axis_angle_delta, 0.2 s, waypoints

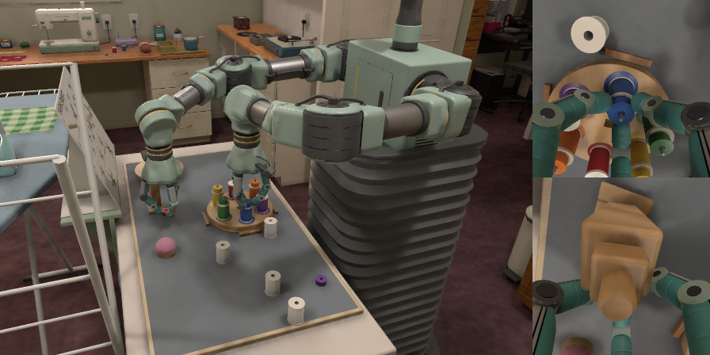R 637 -34 44, 0 0 -100, -98 21 0, 19, tips 0 -16 146, 15 8 146, -16 9 146. L 454 58 90, 0 0 -100, 71 71 0, 21, tips 0 19 147, 16 -9 146, -16 -9 147. Base. Camera 723 910 638, -31 -82 -48, -94 34 2

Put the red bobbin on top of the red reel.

right position: -2.5 -0.4 2.8; rotation: -0.04 0.05 -1.00 0.8; gripper: 0.4; thumb: 0.0 0.8 -0.4; index: -1.1 -0.6 -0.5; middle: 1.1 -0.6 -0.6
left position: -0.1 0.2 1.7; gripper: 2.6; thumb: 0.0 0.3 0.0; index: 0.2 -0.2 0.0; middle: -0.3 -0.1 0.0
base: 0.0 0.0 0.0
